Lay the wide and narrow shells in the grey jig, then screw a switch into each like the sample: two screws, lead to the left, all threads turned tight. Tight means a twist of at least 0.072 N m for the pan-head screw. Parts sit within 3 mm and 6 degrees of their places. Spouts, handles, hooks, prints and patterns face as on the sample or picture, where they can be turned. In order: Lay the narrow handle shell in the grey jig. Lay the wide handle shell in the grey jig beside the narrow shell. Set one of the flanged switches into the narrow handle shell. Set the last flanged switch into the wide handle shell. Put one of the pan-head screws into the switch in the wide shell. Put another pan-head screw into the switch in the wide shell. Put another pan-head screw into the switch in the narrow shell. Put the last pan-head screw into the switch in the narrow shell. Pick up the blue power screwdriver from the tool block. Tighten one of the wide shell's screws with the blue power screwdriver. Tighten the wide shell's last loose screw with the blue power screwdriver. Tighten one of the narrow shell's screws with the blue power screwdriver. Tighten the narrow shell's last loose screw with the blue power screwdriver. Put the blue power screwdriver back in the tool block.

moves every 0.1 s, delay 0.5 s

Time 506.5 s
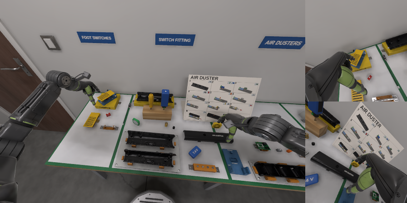C545 R585623323500600500512500599089t515495624i523599626m506598625r490540566l479539560e631568238 L418614378526596496510493401072t515512623i515395624m506456574r490460566l479461560e385585282

L530489513504505507500e524489518
L522491509503504506500e518491512
L512494504502502504500
L505496501
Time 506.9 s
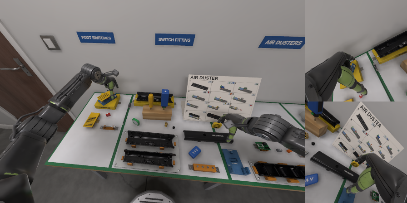C545 R585623323500600500512500599089t515495624i523599626m506598625r490540566l479539560e630567238 L442614391512599495498496400072t515512623i515395624m506456574r490460566l479461560e402583299

hold
hold
hold
R499499499
